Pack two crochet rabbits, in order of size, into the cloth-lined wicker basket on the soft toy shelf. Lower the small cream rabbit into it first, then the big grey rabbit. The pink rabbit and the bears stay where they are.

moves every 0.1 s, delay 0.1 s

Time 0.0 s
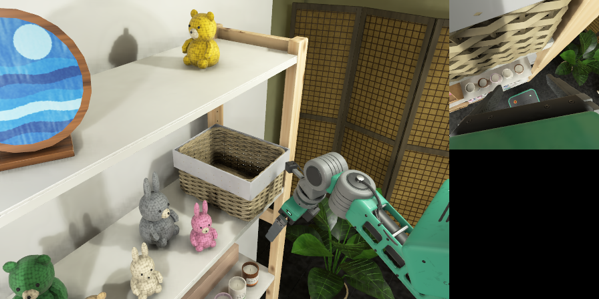C532 R541678437478591534572492569110e605645340

hold
R499499499500498499500
R498496497500496499500
R496492493501492498500e507499506
R495489489501488497500e511499509
R493487486501484496500e509498507
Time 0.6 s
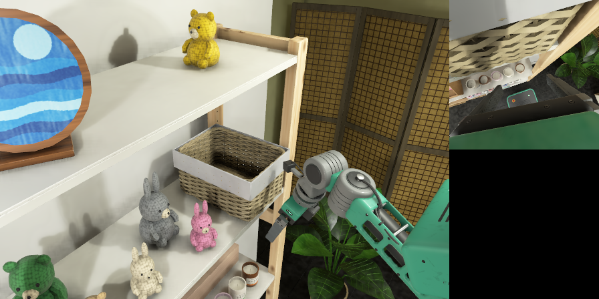C532 R539675434477592533564489576110e607645342

R493485484502482495500e503497501
R492484483503481496500
R492484481504481496500
R492485481504481497500
R492486481504481497500
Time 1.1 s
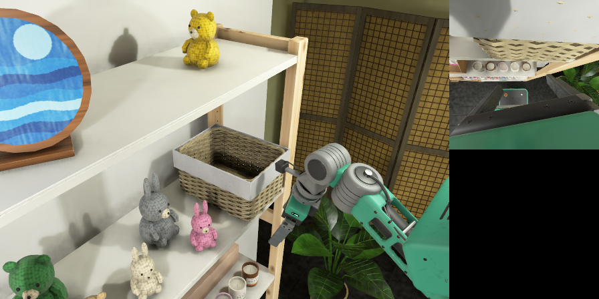C532 R536668426474592530535480592110e610644342

R500500500500500500500
hold
hold
hold
hold
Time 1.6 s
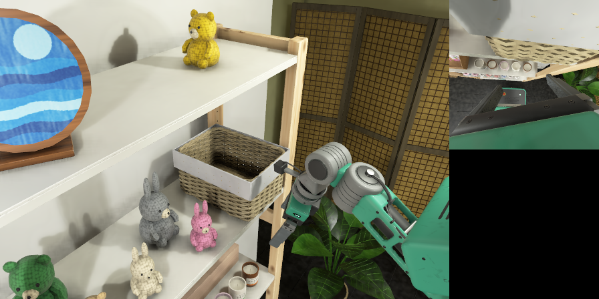C532 R536668426474592530535480592110e610644342

R500499500
R499495498500497499500
R499488495501494498493
R498479492502490497500
R497472489502486497488
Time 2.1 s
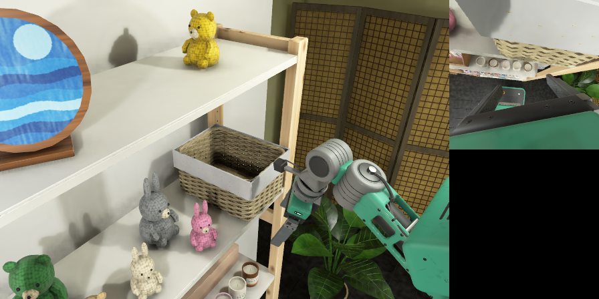C532 R536663424474592529527478594110e609643343

R496469487503483497500
R496468486504482497487
R495469485505482497500
R495471486506481498496
R495473487506481499500
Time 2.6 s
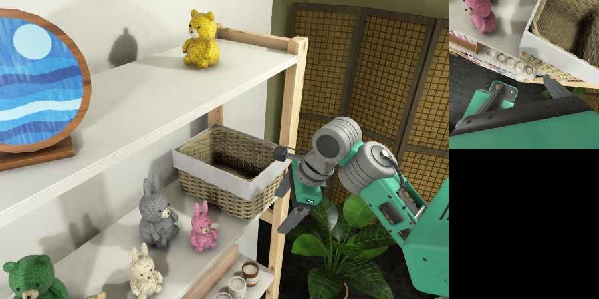C532 R534647417470591528495469595089e610641349

R495476487506482499496
R494478487507482499500
R494481488507482499497
R494483489507482500500
R493484490508482500500
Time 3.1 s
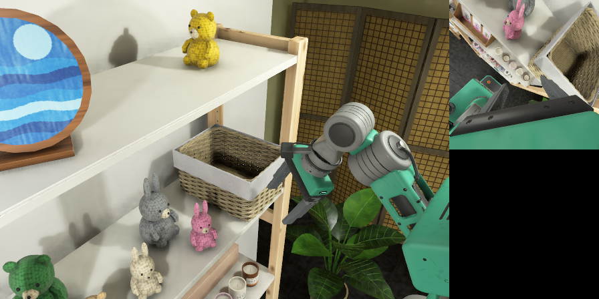C532 R531636411462588528465459584082e611640352

R492486490508482500500
R492487490508482500500
R491489491508482500500
R490490491508482499500
R490492492508483499500
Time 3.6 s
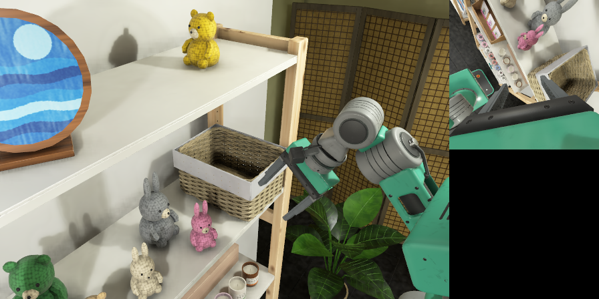C532 R527630406454585528441448562082e613640355

R489493492508483499500
R489495492508482499500
R488495492509482499500
R487496492509483499500
R488497492509483499500
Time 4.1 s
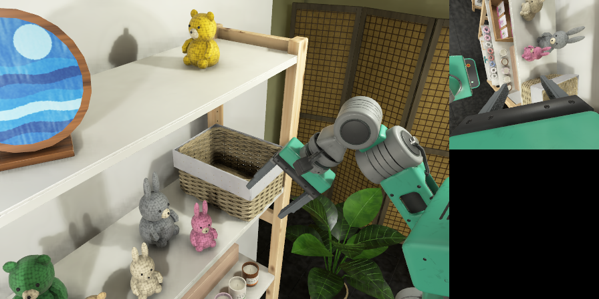C532 R521627402448582525425442532082e614639358

R487497492509483499500
R487497492509483499500
R486498492509483499500
R486499492509482499500
R486499491509483499500
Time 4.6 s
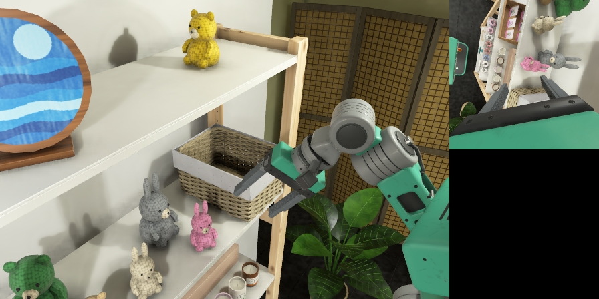C532 R514626398443579522419442498082e614639361

R485499491509483499500
R485500491509483499500
R484501491510483499500
R484501491510483499500
R483501491509483499500
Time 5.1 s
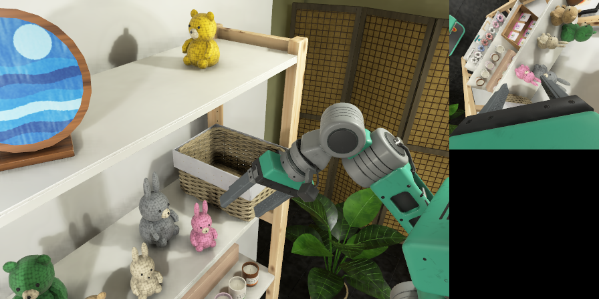C532 R506626394439577518423447464082e612638364

R483501490509483500500
R483502490510483500500
R482502489510483500500
R481502489510484500500
R480502489510484500500
